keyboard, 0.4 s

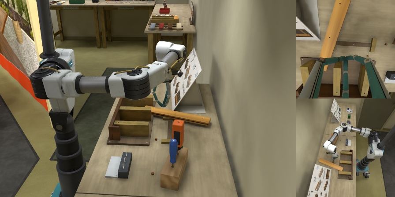R 67 688 1282, -2 100 -2, -52 -2 -85, 0, tips 0 -6 199, 6 3 200, -4 3 200. Base. Camera 815, -1 45 89, 100 2 0

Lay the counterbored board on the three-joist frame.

> d9 w7 q1 z89 thumb 0 -50 2 index 47 27 2 middle -49 28 2
